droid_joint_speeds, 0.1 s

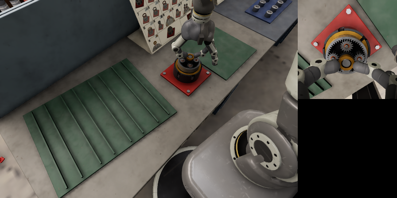R joints 19 19 -5 124 -9 43 90, 456 -172 126, 0 0 -100, -60 -80 0, 23, tips 0 -26 159, 30 95 177, 0 20 161, -30 94 177. Torso joints 812. Base. Camera 137 269 670, 41 -29 -86, -60 -80 -2

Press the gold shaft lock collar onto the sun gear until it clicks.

[0.00, 0.00, 0.00, 0.00, 0.00, 0.00, 0.00, 0.95, 0.000, -0.060, 0.030, 0.000, 0.000, 0.000, 0.000, 0.090, 0.040, 0.000, 0.000, 0.000, 0.000, 0.000, 0.000, 0.00]
